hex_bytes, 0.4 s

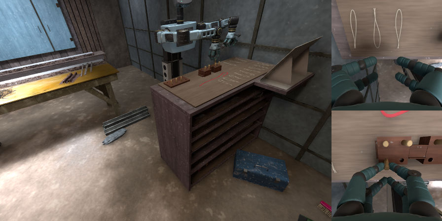R 389 420 1347, 0 100 0, -84 0 -55, 5, tips 19 -11 131, 19 10 132, -19 6 130, -19 -4 130. L 577 379 1521, 0 100 0, -84 0 -55, 34, tips 19 25 109, 19 -25 110, -19 -25 110, -19 25 110. Base. Camera 1403, -5 57 82, 100 8 0

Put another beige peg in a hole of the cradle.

8018008BD800800800FFF80088178D80075873980075973F8008A1739800800800800800800B15800800800800800800800800800800800800800800800
